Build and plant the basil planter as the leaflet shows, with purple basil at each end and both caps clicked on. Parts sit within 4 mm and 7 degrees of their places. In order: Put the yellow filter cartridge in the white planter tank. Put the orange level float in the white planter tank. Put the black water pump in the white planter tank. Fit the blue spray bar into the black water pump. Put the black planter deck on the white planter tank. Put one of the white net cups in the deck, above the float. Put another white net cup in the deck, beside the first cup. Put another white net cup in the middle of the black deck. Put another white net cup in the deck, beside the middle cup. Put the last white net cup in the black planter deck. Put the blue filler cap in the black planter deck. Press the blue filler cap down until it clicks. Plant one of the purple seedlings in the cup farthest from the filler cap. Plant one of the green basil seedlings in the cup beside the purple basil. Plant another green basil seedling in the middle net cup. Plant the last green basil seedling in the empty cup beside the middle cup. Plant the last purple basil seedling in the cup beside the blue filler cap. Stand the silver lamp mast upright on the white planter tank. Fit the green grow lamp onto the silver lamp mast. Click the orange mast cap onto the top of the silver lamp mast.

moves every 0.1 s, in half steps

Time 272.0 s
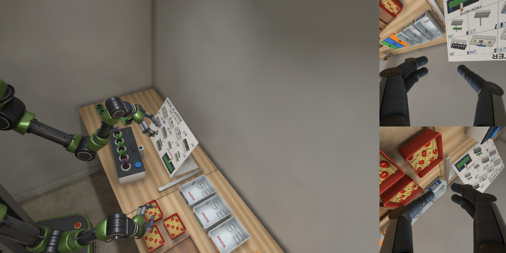C546 R485772368538551577462432563031t500475645i512524647m488523647e385780331 L481717451572568487509509599055t500536646i512465646m488465647e394751439

R513502543535534516500
R513502543532534517500
R514502541532536517500
R513504543532536517500
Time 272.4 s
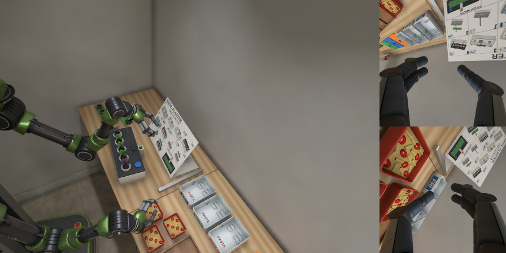C546 R488773375549541577480419555031t500475645i512524647m488523647e383780333 L481717451572568487509509599055t500536646i512465646m488465647e394751439

R513504543531536519500
R513504543531536519500
R513504543532536521500
R513504543532536521500
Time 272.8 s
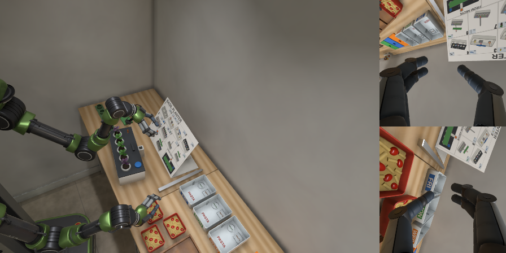C546 R490773381560533573499409542031t500475645i512524647m488523647e382781335 L481717451572568487509509599055t500536646i512465646m488465647e394751439

R513504543530536520500
R513504543529536522500
R513504543529536522500
R513502543528536524500
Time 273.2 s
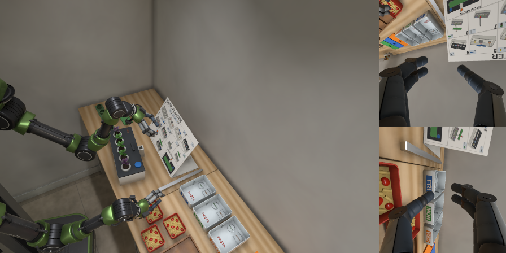C546 R493774388570530565517405526031t500475645i512524647m488523647e382780337 L481718451572568487509509599055t500536646i512465646m488465647e394751439

R513502543526536523500
R513502543525536525500
R513502543525536525500
R512504545525536525500
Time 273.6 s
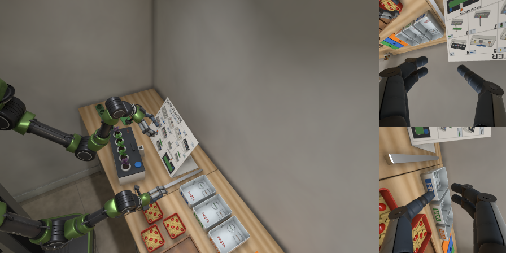C546 R496775395578531555533406507031t500475645i512524647m488523647e384779341 L481718451572568487509509599055t500536646i512465646m488465647e394751439

R513504543524536526500
R513504543524536526500
R513504543524536526500
R513504543524536528500
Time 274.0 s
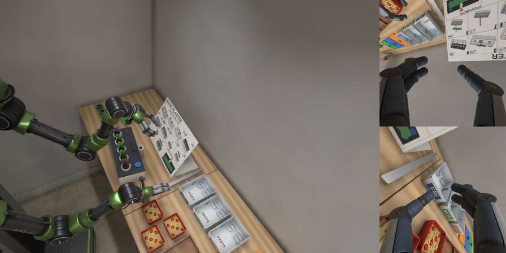C546 R499776401583536543545412487031t500475645i512524647m488523647e387777345 L481718451572568487509509599055t500536646i512465646m488465647e394751439

R513504543522536527500
R514504541521536529500
R514504541521536529500
R516504542521536529500
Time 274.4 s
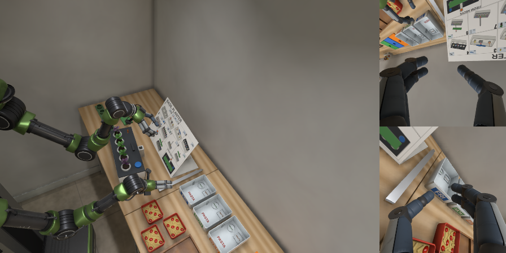C546 R502777408584545531554423467031t500475645i512524647m488523647e392774350 L481718451572568487509509599055t500536646i512465646m488465647e394751439

R514506541520536531500
R514506541518536530500
R515506540518536530500
R514508541517536532500
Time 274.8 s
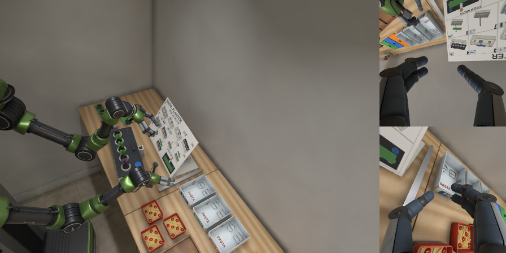C546 R504779414580556520557436448031t500475645i512524647m488523647e398769355 L481718451572568487509509599055t500536646i512465646m488465647e394751439

R515508540517536532500
R515508540517536532500
R513510539515536533500
R513512539515536533500
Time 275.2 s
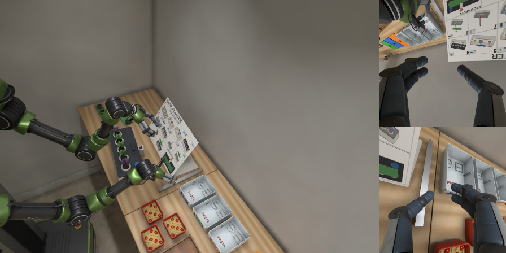C546 R507781420572568510555452432031t500475645i512524647m488523647e404762361 L481718451572568487509509599055t500536646i512465646m488465647e394751439

R514514537515536533500
R514518534515536533500
R514520530513536532500
R511524526511534531500
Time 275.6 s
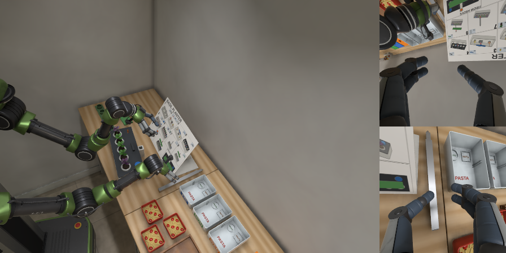C546 R509785426560580502547466419031t500475645i512524647m488523647e410753366 L481718451572568487509509599055t500536646i512465646m488465647e394751439

R507522517508528527500
R502518510507522522500
hold
R498506499
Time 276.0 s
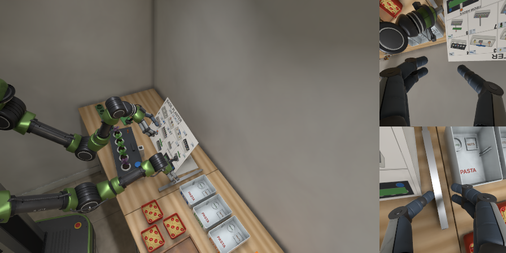C546 R510788427551586498541474412031t500475645i512524647m488523647e414747369 L481718451572568487509509599055t500536646i512465646m488465647e394751439

hold
R498500499502502501500
R498498499
L498498499
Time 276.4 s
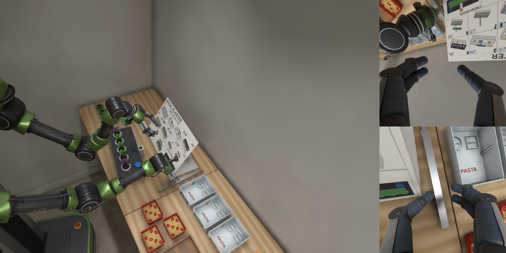C546 R510788427550587498540475412031t500475645i512524647m488523647e415746369 L480718451572568487509509599055t500536646i512465646m488465647e394751439

hold
hold
L497498496
L498498495
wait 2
